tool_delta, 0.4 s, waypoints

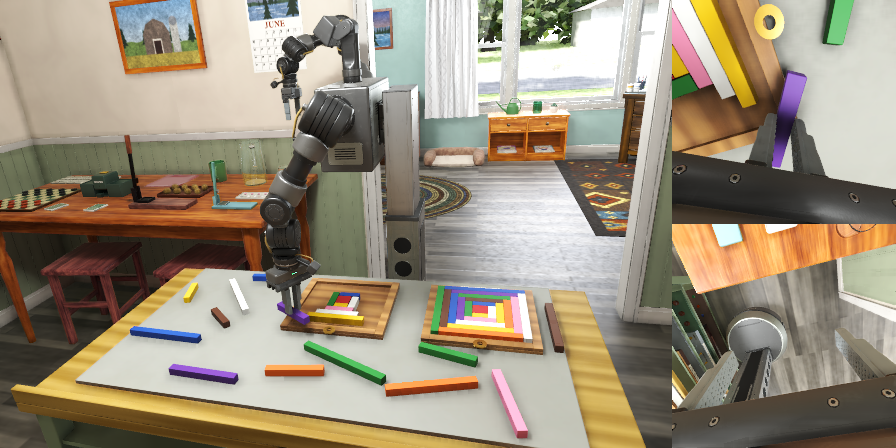R -209 273 2124, 0 100 0, 27 0 96, 110. L -164 632 1093, 0 100 0, -74 0 -68, 18. Base. Camera 711, -3 35 94, 100 8 0

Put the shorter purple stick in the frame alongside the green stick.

R500500500 L490440501500500552490 B500500500
